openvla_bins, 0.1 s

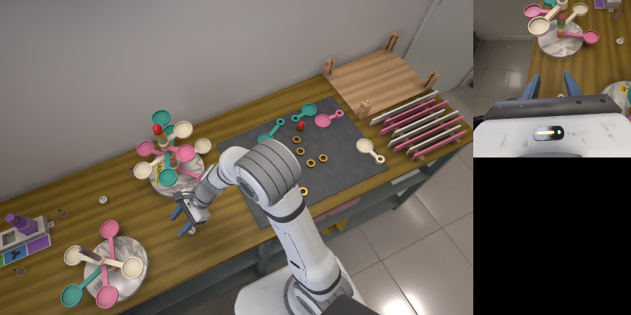R -186 214 1043, -57 68 46, -53 -73 43, 48. Base. Camera 1193, -5 -48 -87

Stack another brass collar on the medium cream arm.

146 122 133 127 124 122 112 128 128 128
